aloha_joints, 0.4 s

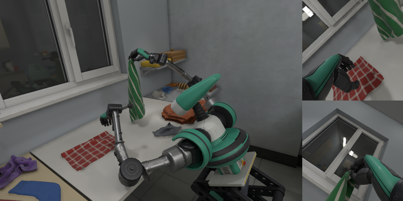R joints 153 25 -70 77 44 -54 52, 691 -27 1281, 87 23 -44, 42 11 90, 0, tips 15 49 121, 23 59 126, 4 50 124, -13 49 121, -28 51 109. L joints 118 69 -55 106 83 -75 19, 634 274 929, 23 -7 -97, -92 30 -24, 43, tips 15 -18 124, 21 -76 125, 4 -76 125, -13 -77 121, -28 -79 109. Torso joints 24. Base. Camera -211 880 1442, 60 -72 -35, -78 -62 -9
[2.051, 1.203, -0.957, 1.850, 1.440, -1.316, 0.331, 0.45, 0.015, -0.018, 0.124, 0.021, -0.076, 0.125, 0.004, -0.076, 0.125, -0.013, -0.077, 0.121, -0.028, -0.079, 0.109, 2.674, 0.444, -1.228, 1.352, 0.768, -0.949, 0.903, 0.00, 0.015, 0.049, 0.121, 0.023, 0.059, 0.126, 0.004, 0.050, 0.124, -0.013, 0.049, 0.121, -0.028, 0.051, 0.109, 0.024, 0.000, 0.000, 0.000]

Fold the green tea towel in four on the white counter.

[2.052, 1.202, -0.957, 1.850, 1.440, -1.316, 0.331, 0.45, 0.015, -0.018, 0.124, 0.021, -0.075, 0.125, 0.004, -0.075, 0.125, -0.013, -0.076, 0.121, -0.028, -0.079, 0.109, 2.674, 0.444, -1.228, 1.352, 0.768, -0.949, 0.904, 0.00, 0.018, 0.068, 0.111, 0.020, 0.039, 0.118, 0.004, 0.046, 0.122, -0.013, 0.049, 0.121, -0.028, 0.051, 0.109, 0.024, 0.000, 0.000, 0.000]
